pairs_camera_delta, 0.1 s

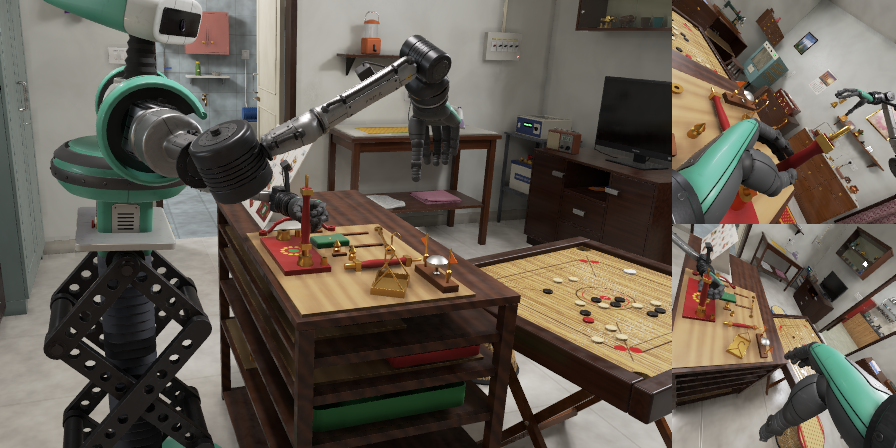R 156 -102 1099, 0 94 35, 34 -33 88, 96, tips 15 -12 123, 21 106 124, 4 106 125, -13 107 122, -28 104 102. L -68 -18 1513, -9 29 -95, -99 -8 7, 15, tips 15 -28 124, 24 -57 125, 7 -59 125, -10 -43 56, -22 -42 51. Base. Camera 563, 3 -96 -29

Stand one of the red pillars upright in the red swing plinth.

R: position x=+0 y=+0 z=+0 | L: position x=+0 y=+9 z=+3 rotation rx=+0.0 ry=-0.1 rz=+0.0 grip=-15 thumb thumb_x=+3 thumb_y=-17 thumb_z=-5 index index_x=-2 index_y=+10 index_z=-4 middle middle_x=-1 middle_y=+7 middle_z=-3 ring ring_x=+0 ring_y=+0 ring_z=-1 little little_x=+1 little_y=+1 little_z=+1 | base forward=+0 left=+0 turn_left=+0.0
